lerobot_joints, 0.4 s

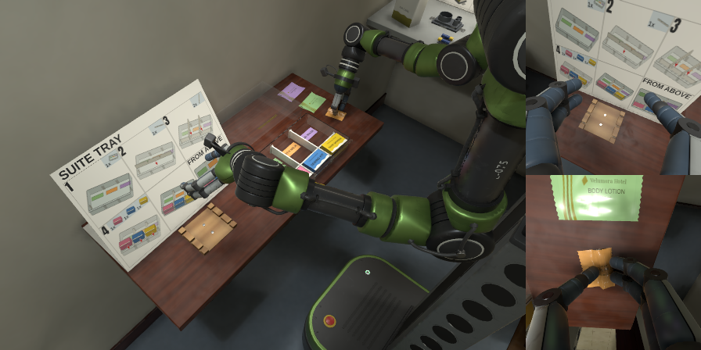R joints 12 14 63 35 -95 62, 511 -253 18, 0 -2 -100, 23 -97 2, 13, tips 0 -27 145, 12 4 147, -12 2 147. L joints 30 -16 116 52 -69 55, 507 353 220, 72 26 -64, 34 -94 0, 82, tips 0 50 145, 12 -49 146, -12 -49 147. Torso joints 817. Base. Camera 56 664 895, 40 -47 -79, -74 -67 2
{"right_j1.pos": 12.3, "right_j2.pos": 14.4, "right_j3.pos": 63.0, "right_j4.pos": 34.7, "right_j5.pos": -95.4, "right_j6.pos": 62.2, "right_grip.pos": 10, "right_thumb_x.pos": 0.0, "right_thumb_y.pos": -27.3, "right_thumb_z.pos": 144.9, "right_index_x.pos": 11.5, "right_index_y.pos": 3.8, "right_index_z.pos": 147.0, "right_middle_x.pos": -11.5, "right_middle_y.pos": 1.7, "right_middle_z.pos": 146.8, "left_j1.pos": 30.2, "left_j2.pos": -15.6, "left_j3.pos": 116.3, "left_j4.pos": 52.4, "left_j5.pos": -68.7, "left_j6.pos": 55.1, "left_grip.pos": 65, "left_thumb_x.pos": 0.0, "left_thumb_y.pos": 50.2, "left_thumb_z.pos": 145.1, "left_index_x.pos": 11.5, "left_index_y.pos": -48.6, "left_index_z.pos": 146.4, "left_middle_x.pos": -11.5, "left_middle_y.pos": -49.1, "left_middle_z.pos": 146.7, "t1.pos": 816.6, "forward.pos": 0.0, "left.pos": 0.0, "turn_left.pos": 0.0}

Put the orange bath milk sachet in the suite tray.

{"right_j1.pos": 11.8, "right_j2.pos": 11.5, "right_j3.pos": 75.9, "right_j4.pos": 35.1, "right_j5.pos": -103.0, "right_j6.pos": 68.3, "right_grip.pos": 0, "right_thumb_x.pos": 0.0, "right_thumb_y.pos": 2.2, "right_thumb_z.pos": 133.1, "right_index_x.pos": 11.5, "right_index_y.pos": -17.6, "right_index_z.pos": 134.9, "right_middle_x.pos": -11.5, "right_middle_y.pos": -21.2, "right_middle_z.pos": 133.9, "left_j1.pos": 30.4, "left_j2.pos": -15.7, "left_j3.pos": 116.5, "left_j4.pos": 52.5, "left_j5.pos": -68.8, "left_j6.pos": 55.0, "left_grip.pos": 65, "left_thumb_x.pos": 0.0, "left_thumb_y.pos": 49.9, "left_thumb_z.pos": 145.1, "left_index_x.pos": 11.5, "left_index_y.pos": -48.8, "left_index_z.pos": 146.4, "left_middle_x.pos": -11.5, "left_middle_y.pos": -48.8, "left_middle_z.pos": 146.7, "t1.pos": 816.5, "forward.pos": 0.1, "left.pos": 0.0, "turn_left.pos": 0.0}
